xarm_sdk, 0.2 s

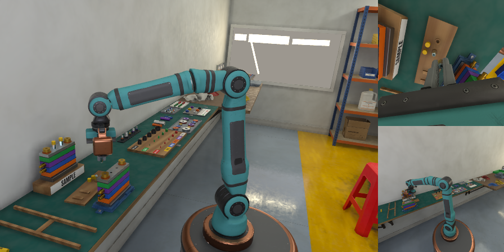R 660 107 914, 1 0 -100, -97 -24 -1, 10. Base. Camera 435 1218 1442, -11 -94 -32, -99 9 6
arm.set_servo_cartesian([659.8, 107.1, 913.8, -179.6, -0.1, -75.8])
arm.set_gripper_position(76)
base.move(0.0, 0.0, 0.0)

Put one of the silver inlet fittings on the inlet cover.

arm.set_servo_cartesian([644.6, 143.6, 943.5, -180.1, 0.1, -46.3])
arm.set_gripper_position(0)
base.move(-0.1, -0.1, 0.0)
